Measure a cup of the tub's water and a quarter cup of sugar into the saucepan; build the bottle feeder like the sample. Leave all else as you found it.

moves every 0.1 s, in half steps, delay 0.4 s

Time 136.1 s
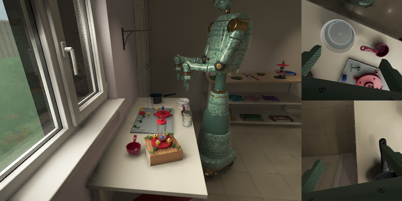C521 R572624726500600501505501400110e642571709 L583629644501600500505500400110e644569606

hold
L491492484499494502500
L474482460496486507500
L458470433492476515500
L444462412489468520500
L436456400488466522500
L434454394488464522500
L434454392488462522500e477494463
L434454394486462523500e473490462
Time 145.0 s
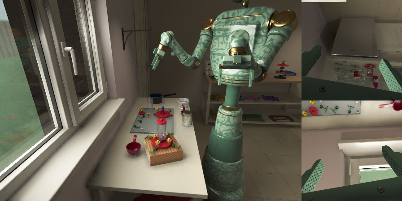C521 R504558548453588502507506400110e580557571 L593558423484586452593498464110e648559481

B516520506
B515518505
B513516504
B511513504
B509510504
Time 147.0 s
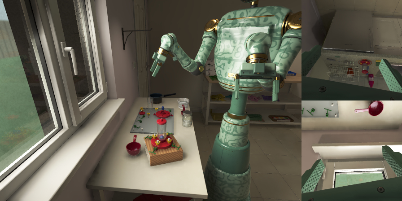C521 R503562514453588500512506401110e578560537 L598562393486586451595498468110e650562451

R501550502e503546503 L500550500e504546499
R501542502e500544500 L501542502e500544500
R502538499e499542498 L501538502e496542501
R502540499e499542498 L500538500e496542501
R500542500e499542498 L500542500e498542501
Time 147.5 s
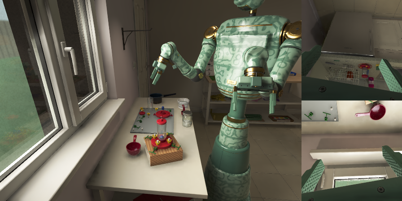C521 R503573514453588500512506401110e579572538 L598573393486586451595498469110e651573451

R500542500e500542500 L500542500e500544500
R500540500e498542499 L501540502e498542501
R501542502e498542499 L502542501e498544501
R501540502e498544499 L502540499e496544501
R500542500e499544498 L500542500e498544501
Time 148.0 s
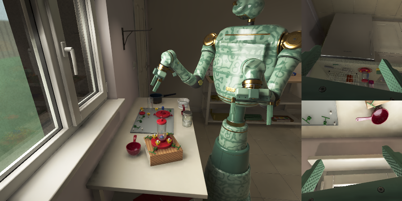C521 R503586514453588500512506401110e579583537 L598586393486586451595498468110e651585451

R500540500e499542498 L500540500e498542499
R500540500e498542499 L500540500e498542501
R501538502e498542499 L500540500e496542501
R501538502e497542497 L501540502e496542501
R502540499e499542496 L502538501e496542499
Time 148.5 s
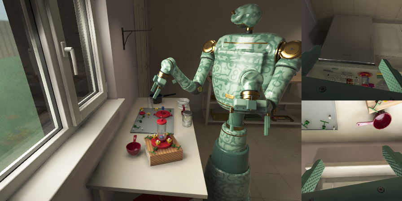C521 R503597514453588500512506401110e578595537 L598598393486586451595498468110e650597451

R502544499e499544498 L502542499e498544499
R500542500e498544499 L500542500e496544501
R500540500e497542497 L500540500e494544502
R500538500e496542495 L500538500e492542500
R501542502e497544497 L502542499e494544500
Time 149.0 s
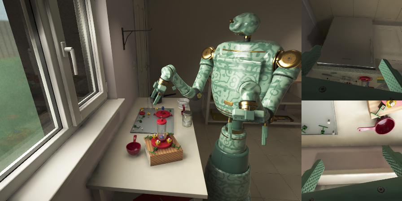C521 R503608514453588500512506401110e578607537 L598609393486586451595498468110e650608451

R500544500e499546496 L502544499e496546501
R502542499e501544489 L501542502e494544502
R502540499e502542485 L501540502e494544500
R500540500e503542482 L500540500e492544500
R501542502e506542484 L500544500e494546500
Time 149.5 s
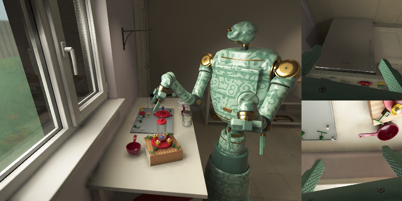C521 R503620514453588500512506401110e578619536 L598620392486586451595498468110e648620451

R501542502e505542482 L500542500e494546500
R501542502e504542484 L501540502e492546500
R500544500e501544489 L501542502e492546502
R500542500e500544492 L500542500e492546502
R500538500e497544490 L502540499e492544500
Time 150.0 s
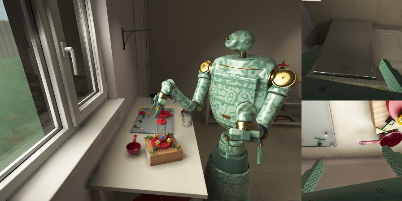C521 R503631514453588500512506401110e579631533 L598632393486586451595498468110e647633452

R502540499e498544492 L502540499e492546500
R502540501e498546492 L501540502e490546503
R501536502e498542486 L501536502e487544504
R500528500e497536476 L500528500e480540504
R502522499e499528482 L502522499e484530502
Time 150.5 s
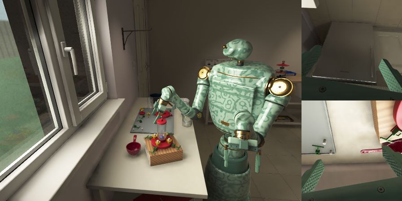C521 R503642514453588500512506401110e579643529 L598642393486586451595498468110e645646452

R500514500e497518490 L500514500e492520502
R501506502e499508498 L501506502e498508501
hold
hold
hold
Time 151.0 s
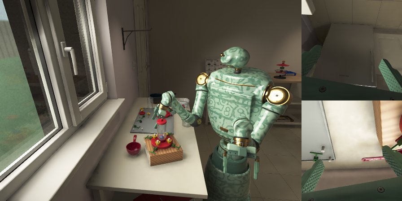C521 R503651513453588500512506401110e579653525 L598651392486586451595498468110e641657453

R483486492498480501500
R462472484494458502500
R448476477492440502500
R441488475493430504460
R438496474493428504460
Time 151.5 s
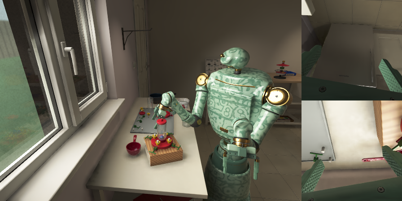C521 R503651513453588499513506401110e579654525 L598652393486586451595498468110e641658453

R438500474491428505460
R441502475491426505479
R443506475491426505500e432462530
R443512477491428505500
R445520481490430503500
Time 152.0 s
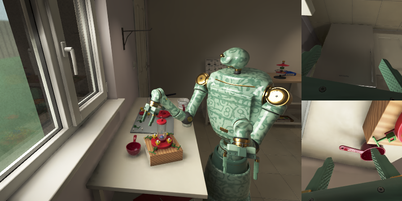C521 R489647508460587471561502421071e564649528 L598652393486586451595498468110e641658453

R452538485490438503500
R463552488493452504500e459448501
R481536493497474503500e480468495
R497512497
hold
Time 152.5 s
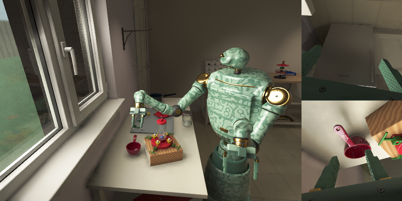C521 R474650501488583445597499477050e545637535 L598652393486586451595498468110e641658453

R502502499
hold
hold
R502514487
R502532472500498500500e508490471
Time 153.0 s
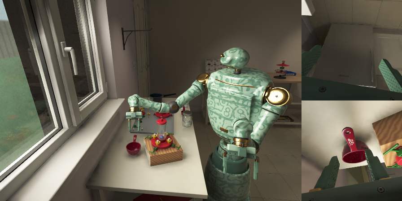C521 R469657499500581441600500500050e539629535 L598652393486586451595498468110e641658453

R503546466500496500500
R501550468
R501546483
R502536491
R501522498
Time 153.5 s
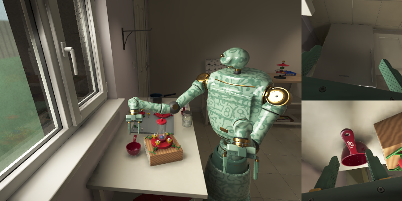C521 R469662495501581441600500501050e540629532 L598652393486586451595498468110e641658453

R502510499500500500460
R501502502500500500460
R501498502500500500460
R501498502501500502479
R500494500
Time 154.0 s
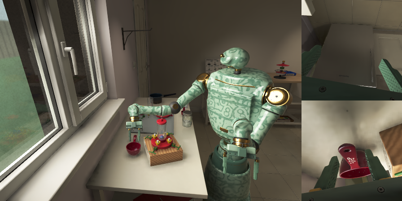C521 R469672492501581441600500501050e541628530 L598652393486586451595498468110e641658453

R500470500
R500438500
R502408501 L502498501
R502390501 L503500503501502502500
R501380502e476468509 L505502505501506502500
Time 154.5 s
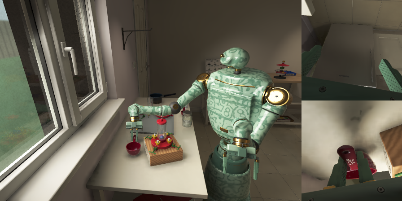C521 R469671492501581442600500501020e541628529 L598652393486586451595498468110e641658453

R500378500e471460515 L510502507499508504460
R502392499498498499500 L514506513500514508460
R502412501 L520510519501520510460
R502442501499498498500 L526514524502526514463
R500466500500498500500 L527514528502530516500
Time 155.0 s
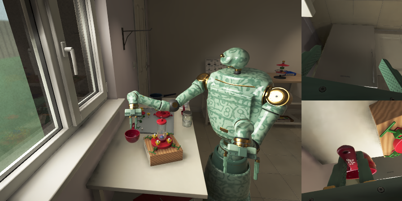C521 R469645492500581442600501501020e539623529 L598652393483586451594499466110e642658453

R500486500 L518508518501520510500
hold
hold
hold
L502500501
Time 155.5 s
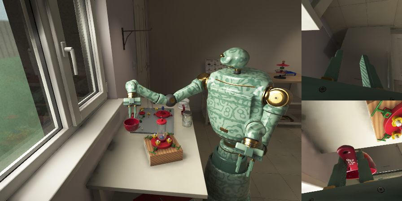C521 R469628492501581442600500503020e534614531 L604655399464583458584510447033e655664456

B499499500
B497496500
B494493499
B491491498
B488488498
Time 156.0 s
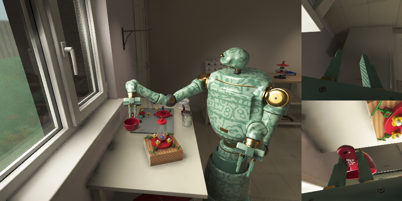C521 R469628492501581442600500503020e534614531 L604655399463583458584510446033e657664456

B486485498
B484482498
B482480498
B479478497
B477475497
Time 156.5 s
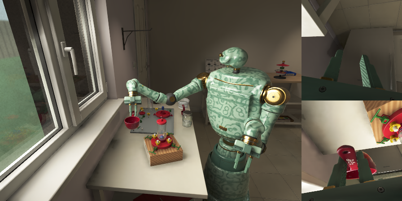C521 R470628499501581442600500502020e534614537 L604655406463583458583510446033e657664462

B475473497
B473471496
B471469495
B470467496
B468465496
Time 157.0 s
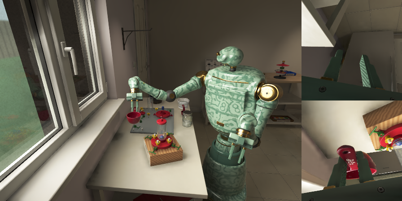C521 R471628515500581442600500501020e535614554 L604655420463583459583510445033e658664477

B467464495
B465463495
B465462495
B463460495
B463460495
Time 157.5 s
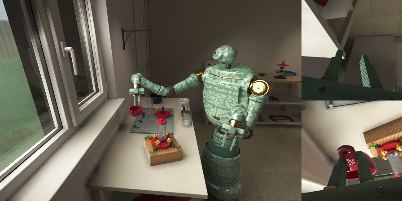C521 R472628541500581442600500500020e537614579 L604655444462583459582510444033e659664500

B462459495
L502498499 B462458495
B461458495
B461459494
B461459494
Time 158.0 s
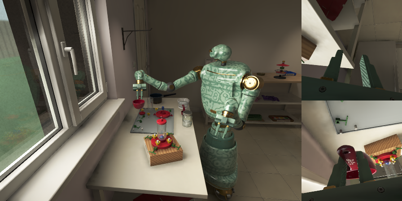C521 R475628576498581442600500498020e541614609 L605655477461583460581510442033e660664528

B462458495
B462459495
B463460495
B464461495
B465461495
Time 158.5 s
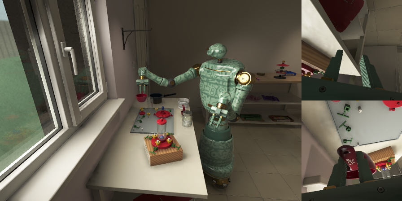C521 R478628607497581442600500496020e545614642 L606655506460583461580510441033e663664559

B465463495
B466464495
B468466495
B470467496
B472469496
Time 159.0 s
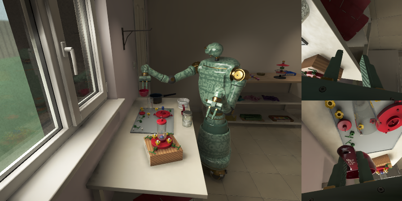C521 R482628640496581442600500494020e549614674 L608655536460583461579510439033e665664588

B474471496
B475474496
R502498499 B477476497
B480478498
B482480498
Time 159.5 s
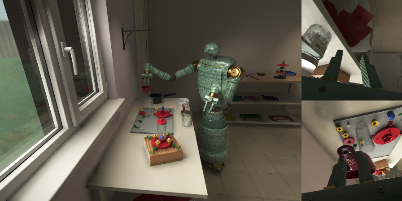C521 R486628670495581442600500492020e553614700 L610655564459583462578510438033e668664613

B484483498
B487486498
B489488498
B492491499
B494494499
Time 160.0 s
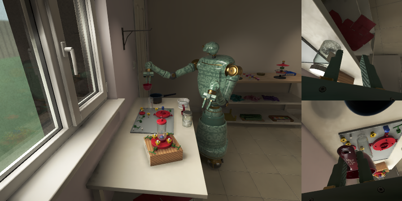C521 R489628688495581442600500491020e557614719 L612655581459583463577510437033e671664630

B497496499
B499497499
B499492499
B496483496
B494473494
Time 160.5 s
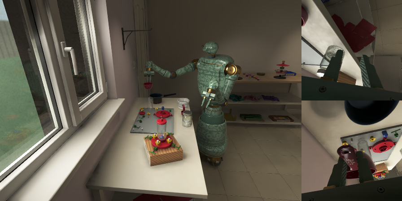C521 R490628696494581442600500490020e558614727 L612655588458583463577510436033e672664638

B492465492
B491459491
B490455489
B489452489
B489451489
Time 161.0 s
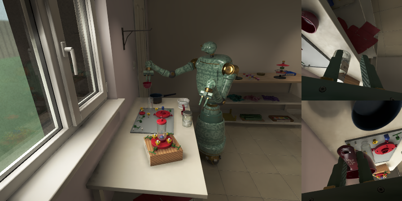C521 R487628707493581442599500489020e556614735 L608655597458583464576510435033e669664645

B489453489
B490457490
B492463491
B494471493
B495480495
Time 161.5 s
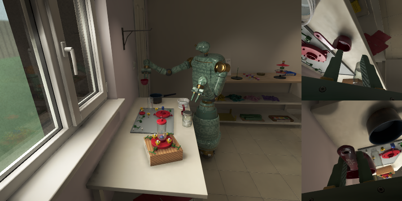C521 R479628739491581442599500485020e550614764 L595655624456583465573510432033e658664669

B497489497
hold
hold
hold
hold
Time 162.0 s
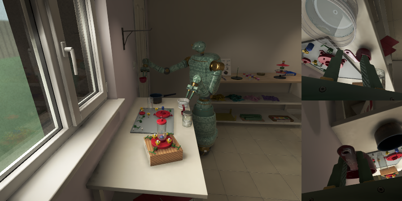C521 R474628760490581442598500482020e545614785 L588655642456583466571510431033e651664687

hold
L500484506501514502500
L498474513501528502500
L497494518501532502500
L496520516501526502500
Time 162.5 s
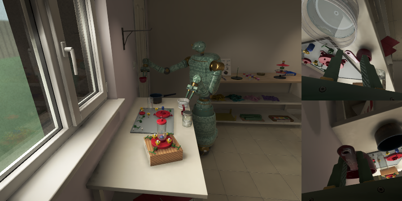C521 R474628760489581443598500482020e545614786 L588655643455583466571510430033e651664688

L500522508500516500500
L501508502500506500500
hold
hold
L491514492
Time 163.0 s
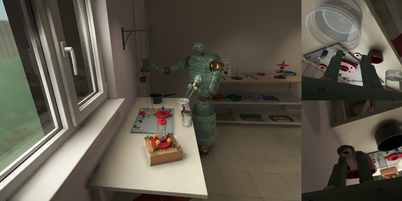C521 R474628760489581443598500482020e545614786 L587655646448582477554511417033e651664688

L483532484
L480546483
L484550486
L491546490
L497538497
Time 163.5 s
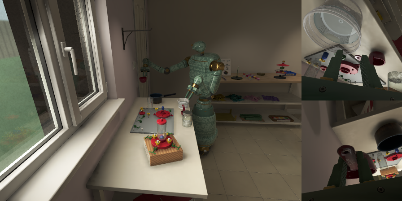C521 R474628760489581442598500482020e545614786 L586657645448582478553511416033e654665686

L500522500
L500508500
hold
hold
L502498501500500500473
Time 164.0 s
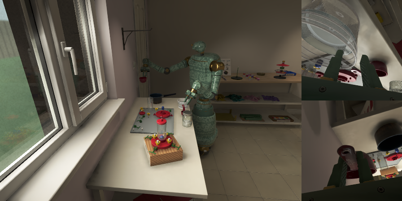C521 R474628760489581443598500482020e545614786 L582669642448583478553511416033e663666681

hold
hold
L500500500
L500496500
R503500497 L496472501501500502497
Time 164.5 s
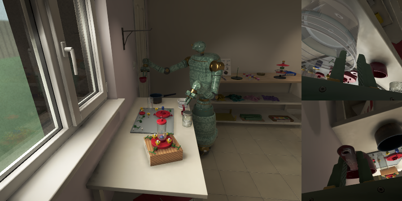C521 R474628760489581443598500482020e545614786 L582670642448582478553511416007e664666681

R508502491500498500500 L488446501
R517506479500494500500 L468436503498502501500
R526510466500492500500 L447438505496502499507
R531514456500488500500 L433448507496502499500
R534516451498486501500 L426458509496504501500
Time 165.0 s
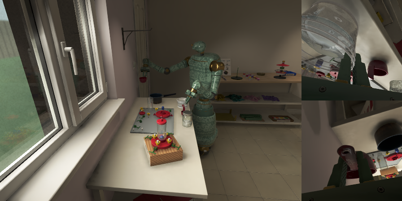C521 R475628760490581443598500482020e545615786 L582667642448583478553511416005e662666681

R538516450498488499500 L423464507494504502500
R539516447499488498500 L421468508494504502500
R539518447500486500500 L421472508496504501500
R537518448498486501500 L419474509496504501500
R539518447498486501500 L419476509494506502500
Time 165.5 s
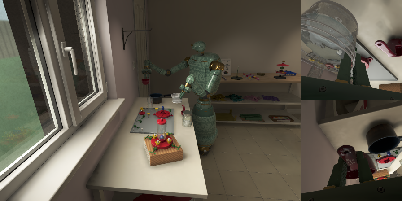C521 R481631751494581442600501491020e549620781 L567654643449583476552507415005e642660679

R539518447500488500500 L420478510494506502500e455456475
R538520445500488500500e522516475 L419478509496504499500e454452478
R538520445499486498500 L419480509496504499500
R538522450498486499500 L422480510496506501500
R536524452498488501500 L426482509496504501500
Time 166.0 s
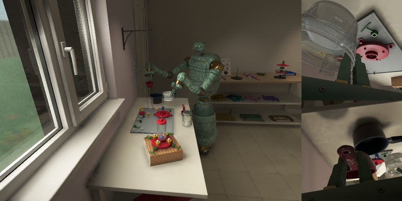C521 R492637735502581441600500504020e554625774 L543647645449581473548501412006e627650675

R530526460500490500500 L439484505496504501500
R521524471500492500500 L455488504
R513516486 L478492504499502502500
hold
hold
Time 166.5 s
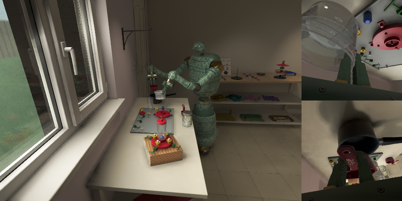C521 R501644721509581442599500515020e561629766 L522643647450581470546495411006e614635671

hold
hold
hold
hold
R502496501
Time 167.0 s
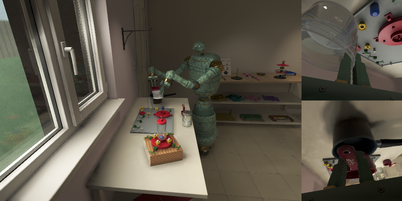C521 R503647718511581442598500518020e563630764 L518642647449580469545494411006e610630670

hold
hold
L501496502502500501500
hold
L502496501
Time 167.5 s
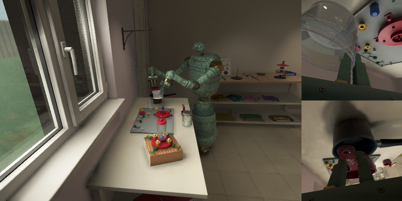C521 R503647718511581442598500518020e563630764 L518643647449580469545494411006e611630670

hold
hold
hold
hold
hold
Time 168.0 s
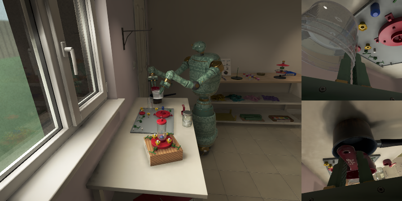C521 R503647718511581442598500518020e563630764 L518643647449580470545495411006e611630670

hold
hold
hold
R504492499513500502500 L500486506498500501500
R505488495528500504500 L500474515
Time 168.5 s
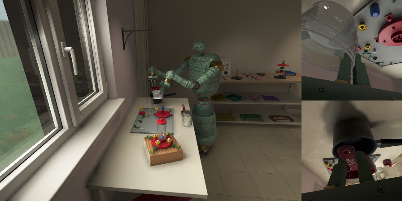C521 R503647718511581442598500518020e563630764 L518643647449580470545495411006e611630670

R505486495533500507500 L499474527494500500500
R503486495529500506500 L498480538491500498500
R503488497524500505500 L498486544489500499500
R503488497523500506500 L499490546489500499500
R503486495524500505500 L498494544491500498500
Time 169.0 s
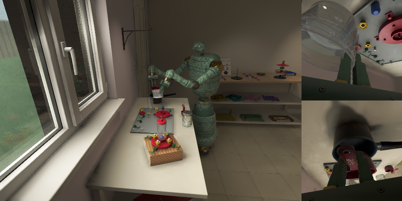C521 R504646717509587451598500518020e562628763 L517640648449580469545494411006e610630671

R505484495528500504500 L498494542492502500500
R505484495531500506500 L499496532494502500500
R503484495529500506500 L500496521496500499500
R502492499516500504500 L501492512491500498500
R503500503501500502500 L501488510485500498500
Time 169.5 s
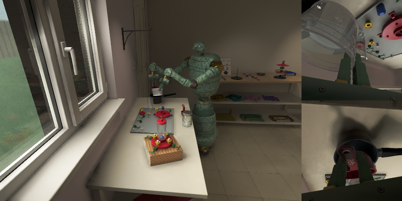C521 R504643716504597474598501518020e559621762 L517638659451578461545484412006e607630678

R502506506494500500500 L499486511480500497500
R499506504491500498500 L499486511480500497500
R501506504491500498500 L501488510480500497500
R501506504491500498500 L500488508480500497500
R500510506489500497500e501520512 L500488508485500498500e496492499
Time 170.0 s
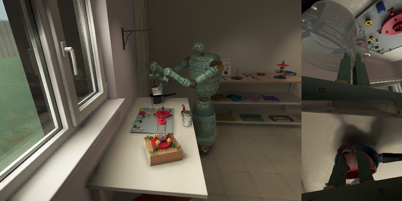C521 R505641715500600492598501518020e558615759 L516637665452574452544473414006e606629682

R500516506484500496500e506526513 L500490508489500499500
R500520506480500497500e510532512 L502492506491500498500
R502520506478500496500 L502492506491500498500
R502518506480500495500 L502492506491500498500
R502518506480500497500 L500492506491500498500
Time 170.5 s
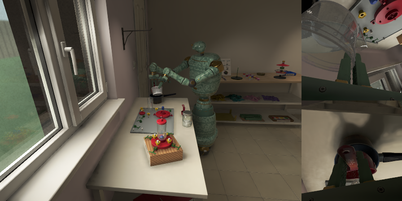C521 R504644716503598483598501518020e558619761 L515634667454566440543457421006e605627684

R501520504480500497500 L500494506491500498500
R501520504480500495500 L502492508491500498500
R501518504480500495500 L502492508489500499500
R501518504480500497500 L500492508489500499500
R502516501483500499500 L500492508489500499500
